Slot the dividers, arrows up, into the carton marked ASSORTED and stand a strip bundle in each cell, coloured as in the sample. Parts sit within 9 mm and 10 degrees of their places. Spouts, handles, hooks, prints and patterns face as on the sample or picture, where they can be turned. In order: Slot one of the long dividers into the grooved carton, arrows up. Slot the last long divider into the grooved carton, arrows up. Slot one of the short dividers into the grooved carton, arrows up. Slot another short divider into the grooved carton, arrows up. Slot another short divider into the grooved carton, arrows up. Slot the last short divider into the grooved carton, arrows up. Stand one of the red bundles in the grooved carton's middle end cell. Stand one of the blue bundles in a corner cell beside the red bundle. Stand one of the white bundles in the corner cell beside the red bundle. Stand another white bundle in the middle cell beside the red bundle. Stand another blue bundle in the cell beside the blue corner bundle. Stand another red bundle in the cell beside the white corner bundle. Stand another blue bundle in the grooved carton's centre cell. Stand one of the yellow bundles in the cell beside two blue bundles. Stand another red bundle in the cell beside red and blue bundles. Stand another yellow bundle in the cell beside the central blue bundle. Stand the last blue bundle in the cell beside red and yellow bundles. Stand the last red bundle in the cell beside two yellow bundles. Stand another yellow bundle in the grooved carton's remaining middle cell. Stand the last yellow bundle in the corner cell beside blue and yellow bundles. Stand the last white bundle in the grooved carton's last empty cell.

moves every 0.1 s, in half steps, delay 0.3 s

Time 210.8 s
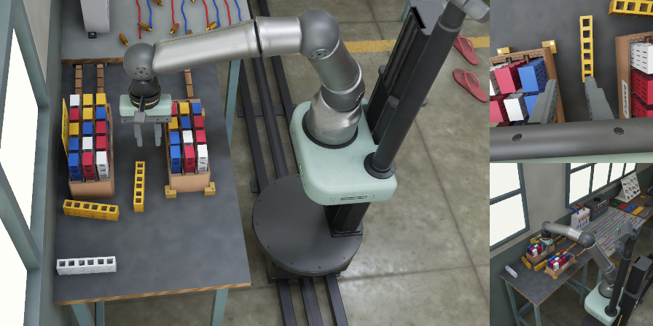C554 R473778454503600491400502493031e559705471

R488552460534500503500
R488556460534502503500
R487558462532502504500
R489556470526500503500
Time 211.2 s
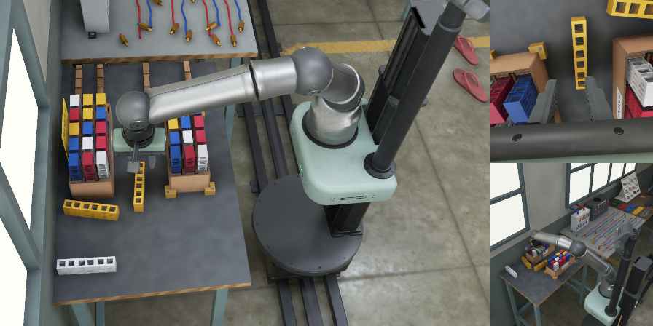C554 R470788445500598519400501494031e556719455

R493542480518500503500
R496522491
R501504498502500501500
hold
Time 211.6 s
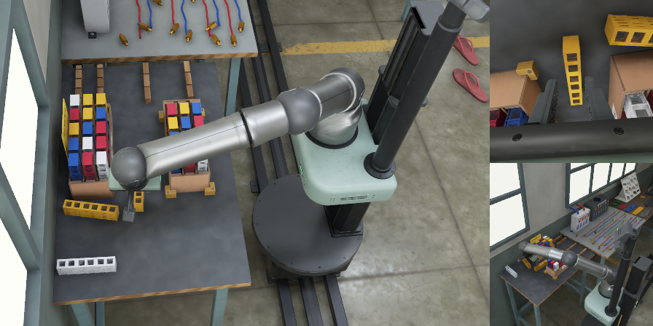C554 R468800437499591540400500495031e552734445

hold
R499512510
R499526518
R500536515
